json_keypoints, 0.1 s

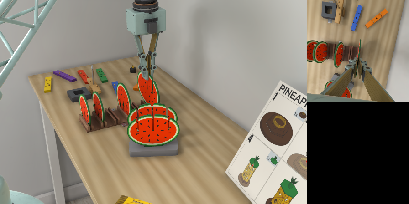R 774 -658 156, 0 0 -100, -1 -100 0, 4. Base. Camera -503 -76 737, 81 -38 -45, -44 -90 -2
{"arm": {"points": [773.7, -657.9, 276.3, 773.6, -645.7, 156.3, 773.5, -669.7, 156.3]}, "base": [0.0, 0.0, 0.000]}

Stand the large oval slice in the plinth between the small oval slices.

{"arm": {"points": [773.5, -657.6, 314.4, 773.3, -647.4, 194.4, 773.4, -667.4, 194.4]}, "base": [-0.1, 0.0, 0.000]}
